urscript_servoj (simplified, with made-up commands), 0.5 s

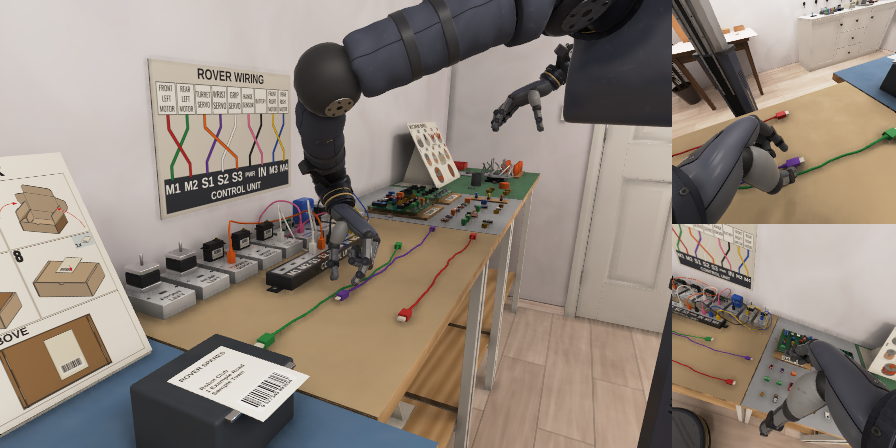R joints 87 82 -92 117 99 -46 13, 466 -275 289, -13 31 -94, 92 39 0, 96, tips 15 -12 123, 21 106 124, 4 106 125, -13 107 122, -28 104 102. L joints 52 54 -88 86 90 -100 -112, 319 386 40, -20 42 -88, 90 44 0, 15, tips 15 -26 124, 15 -68 126, 6 -43 74, -10 -41 66, -22 -39 60. Torso joints 814. Base. Camera -299 825 335, 80 -54 -25, -55 -83 2
right: servoj([1.5190, 1.4341, -1.6033, 2.0354, 1.7320, -0.7988, 0.2277])
right: rq_move(0)
right: set_thumb([0.015, -0.012, 0.123])
right: set_index([0.021, 0.106, 0.124])
right: set_middle([0.004, 0.106, 0.125])
right: set_ring([-0.013, 0.107, 0.122])
right: set_little([-0.028, 0.104, 0.102])
left: servoj([0.9124, 0.9486, -1.5439, 1.4955, 1.5684, -1.7405, -1.9478])
left: rq_move(216)
left: set_thumb([0.015, -0.026, 0.124])
left: set_index([0.015, -0.068, 0.126])
left: set_middle([0.006, -0.043, 0.074])
left: set_ring([-0.010, -0.041, 0.066])
left: set_little([-0.022, -0.039, 0.060])
set_torso([0.814])
set_base([0.000, 0.000, 0.0000])

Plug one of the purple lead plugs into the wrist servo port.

left: servoj([0.8874, 0.7394, -1.6365, 1.2650, 1.4749, -1.8636, -1.8342])
left: rq_move(215)
left: set_index([0.014, -0.068, 0.126])
left: set_little([-0.021, -0.039, 0.060])
set_base([0.000, 0.000, -0.0001])
